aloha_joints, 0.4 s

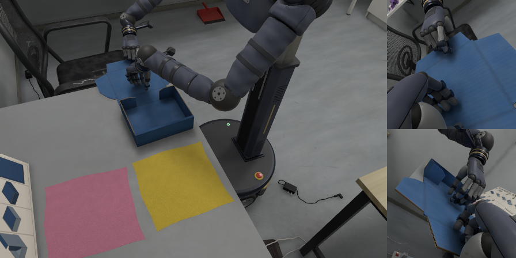R joints 19 47 -46 60 137 -68 -119, 430 -260 791, 8 53 -85, 12 84 53, 22, tips 17 22 106, 17 73 107, 6 44 74, -10 40 66, -21 39 60. L joints 39 11 -69 82 50 -58 -19, 444 -90 827, -2 7 -100, -21 97 7, 28, tips 15 -25 124, 21 -68 125, 4 -68 125, -13 -69 121, -28 -70 109. Torso joints 797. Base. Camera 621 798 1633, -27 -58 -77, -93 36 6
[0.684, 0.193, -1.203, 1.439, 0.878, -1.006, -0.324, 0.29, 0.015, -0.025, 0.124, 0.021, -0.068, 0.125, 0.004, -0.068, 0.125, -0.013, -0.069, 0.121, -0.028, -0.070, 0.109, 0.340, 0.813, -0.798, 1.051, 2.395, -1.194, -2.070, 0.22, 0.017, 0.022, 0.106, 0.017, 0.073, 0.107, 0.006, 0.044, 0.074, -0.010, 0.040, 0.066, -0.021, 0.039, 0.060, 0.797, 0.000, 0.000, 0.000]

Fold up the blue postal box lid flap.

[0.680, 0.180, -1.206, 1.421, 0.866, -0.996, -0.318, 0.29, 0.014, -0.024, 0.124, 0.021, -0.069, 0.125, 0.004, -0.068, 0.125, -0.013, -0.069, 0.121, -0.028, -0.070, 0.109, 0.340, 0.812, -0.798, 1.050, 2.395, -1.195, -2.070, 0.22, 0.017, 0.022, 0.106, 0.016, 0.073, 0.108, 0.006, 0.044, 0.073, -0.010, 0.040, 0.066, -0.021, 0.039, 0.060, 0.797, 0.000, 0.000, 0.000]
